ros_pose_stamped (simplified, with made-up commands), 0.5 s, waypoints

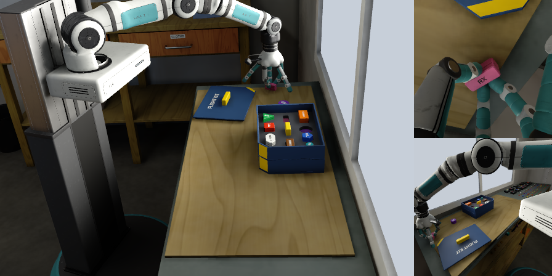R 502 579 837, 0 0 -100, 23 97 0, 16, tips 0 -15 146, 106 -34 135, 8 14 146, -9 14 145, -107 -35 135. Base. Camera 1029 -1208 1708, -37 78 -52, 92 38 -8
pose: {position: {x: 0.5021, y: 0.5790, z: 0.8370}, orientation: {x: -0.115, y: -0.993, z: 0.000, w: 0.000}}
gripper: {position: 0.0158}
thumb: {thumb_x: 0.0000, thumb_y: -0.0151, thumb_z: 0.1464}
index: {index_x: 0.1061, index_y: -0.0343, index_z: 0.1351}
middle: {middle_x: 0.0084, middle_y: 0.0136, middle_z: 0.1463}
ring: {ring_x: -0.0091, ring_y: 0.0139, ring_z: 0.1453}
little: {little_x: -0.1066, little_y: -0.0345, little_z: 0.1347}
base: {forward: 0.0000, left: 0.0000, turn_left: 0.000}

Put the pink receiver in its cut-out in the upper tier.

pose: {position: {x: 0.5176, y: 0.5453, z: 0.8957}, orientation: {x: -0.163, y: -0.987, z: 0.000, w: 0.000}}
gripper: {position: 0.0008}
thumb: {thumb_x: 0.0000, thumb_y: -0.0013, thumb_z: 0.1384}
index: {index_x: 0.1001, index_y: -0.0323, index_z: 0.1401}
middle: {middle_x: 0.0020, middle_y: 0.0019, middle_z: 0.1391}
ring: {ring_x: -0.0041, ring_y: 0.0047, ring_z: 0.1399}
little: {little_x: -0.1006, little_y: -0.0325, little_z: 0.1397}
base: {forward: 0.0000, left: -0.0003, turn_left: 0.000}
